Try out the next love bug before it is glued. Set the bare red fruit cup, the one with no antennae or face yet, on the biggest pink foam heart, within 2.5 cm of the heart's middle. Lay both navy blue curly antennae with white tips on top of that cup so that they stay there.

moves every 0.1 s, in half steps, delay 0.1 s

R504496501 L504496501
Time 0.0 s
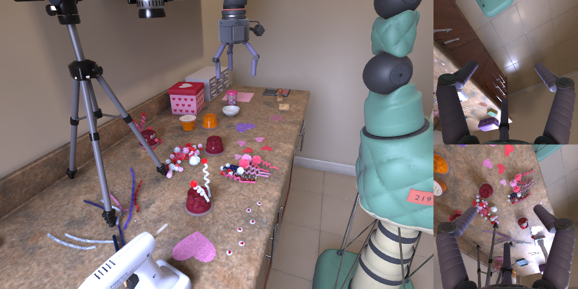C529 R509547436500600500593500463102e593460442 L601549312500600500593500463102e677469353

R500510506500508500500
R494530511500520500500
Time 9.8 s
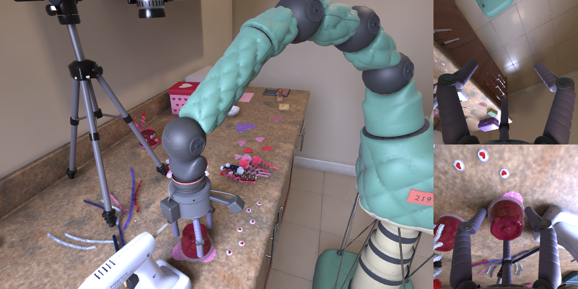C529 R483614346500600500530500405076e541509397 L602549312500600500593500463102e677469353

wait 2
R504472501
R504446501
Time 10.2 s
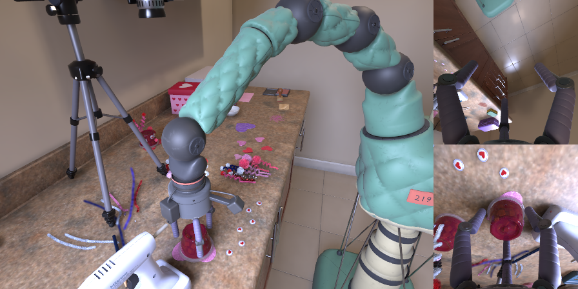C529 R483614346500600500530500405076e541509397 L602549312500600500593500463102e677469353

R510418503
R520408508500500500483
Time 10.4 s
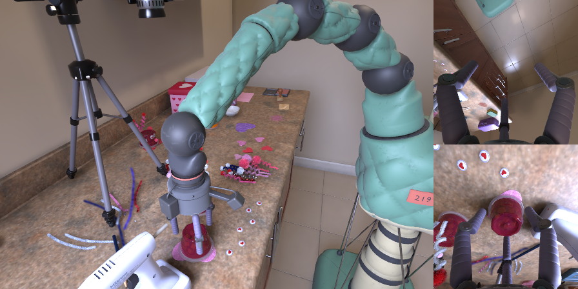C529 R484608346500600500530500405076e542506398 L601549311500600500593500463102e677469353

R549424524
R578446539500500500469
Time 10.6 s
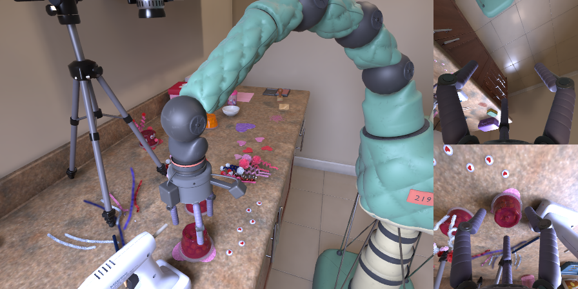C529 R486601347500600500530500405076e545500400 L602549312500600500593500463102e677469353

R594470561
R597482579500500500462
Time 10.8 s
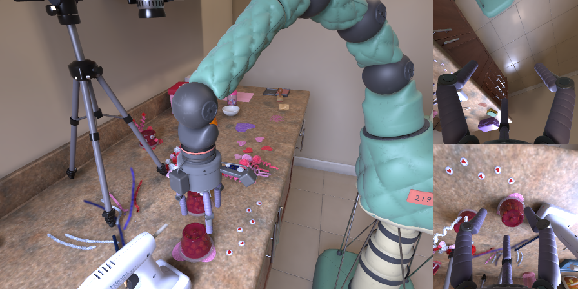C529 R491599350500600500530500405067e547497402 L602549311500600500593500463102e677469353

R581494601
R565502619500500500485
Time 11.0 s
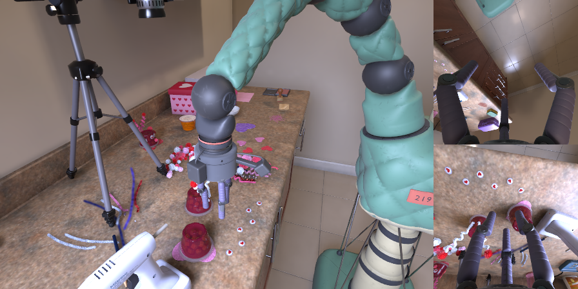C529 R500598358500600500530500405035e553488409 L602549312500600500593500463102e677469353

R547508632
R534510639500502500492
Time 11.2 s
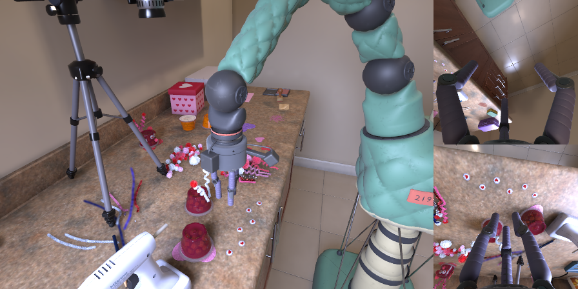C529 R504599368499600500530500405026e556484416 L602549312500600500593500463102e677469353

R518512642
R506516642
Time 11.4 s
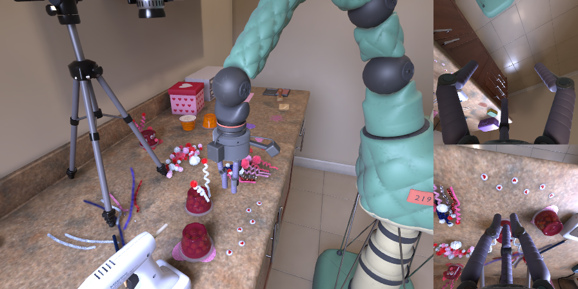C529 R505599376499600499530500405020e557483418 L602549312500600500593500463102e677469353

R490520639
R478522638
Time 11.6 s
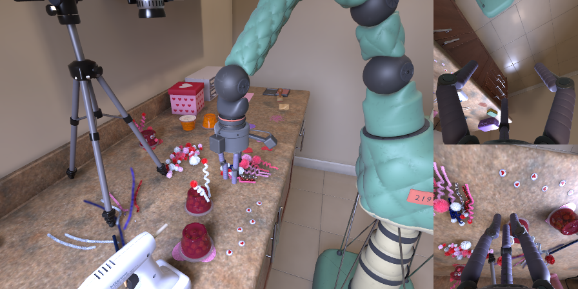C529 R505601390500600499529499404020e559481426 L602549312500600500593500463102e677469353

R466524636
R458526634
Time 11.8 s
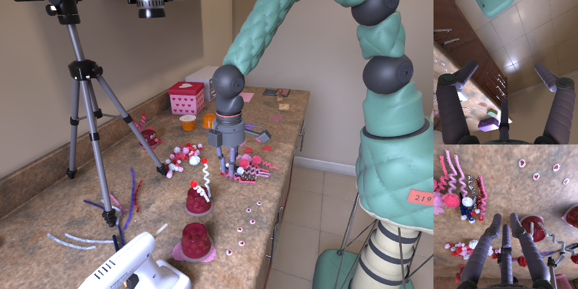C529 R503603398500600499529499404020e559481428 L602549312500600500593500463102e677469353

R456526627
R459524617
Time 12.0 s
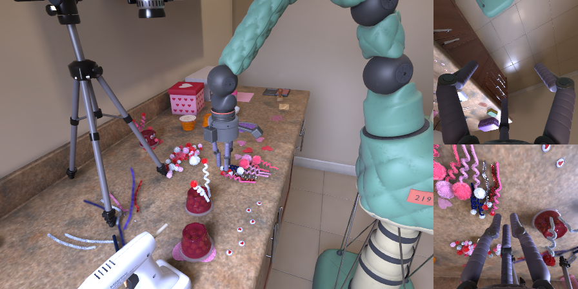C529 R499606410500600499529499404020e557482432 L602549312500600500593500463102e677469353

R466518594
R477512568
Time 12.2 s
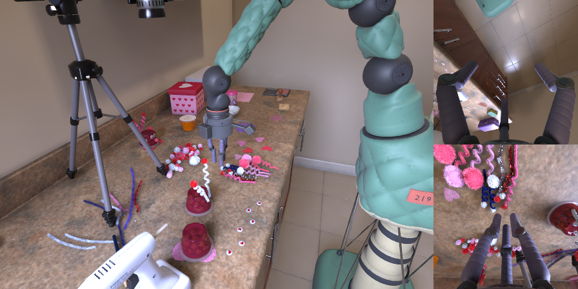C529 R496608419500600499529499404020e555484435 L601549312500600500593500463102e677469353

R487504540
R495500522
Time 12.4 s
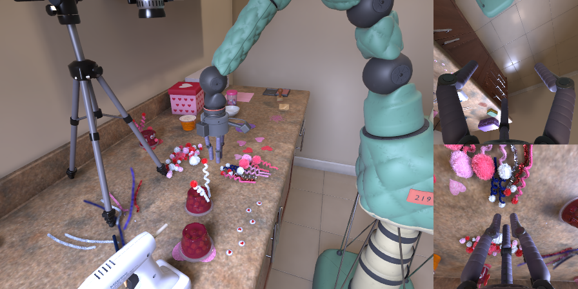C529 R494609422500600499529499404020e554484436 L601549312500600500593500463102e677469353

hold
hold
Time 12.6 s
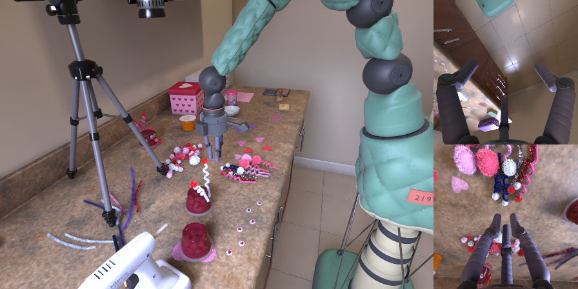C529 R494609424500600500529500404020e554485436 L602549311500600500593500463102e677469353

hold
hold
R504518499500498500500
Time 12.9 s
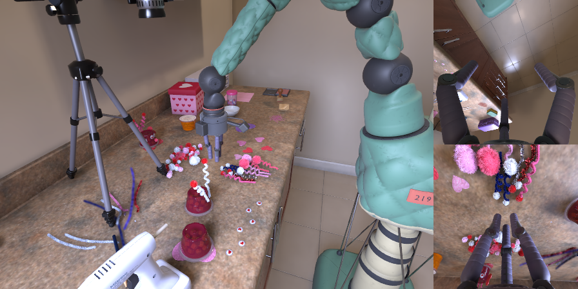C529 R494609424500600500529500404020e554485436 L602549312500600500593500463102e677469353

R508538496502496501500
R512552495
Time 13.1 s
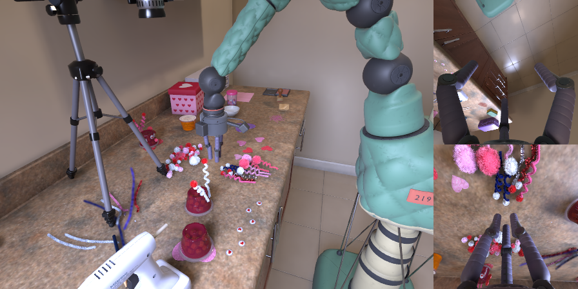C529 R494611424500600500530500405020e553486436 L602549312500600500593500463102e677469353

R514548494500496500500
R518534495
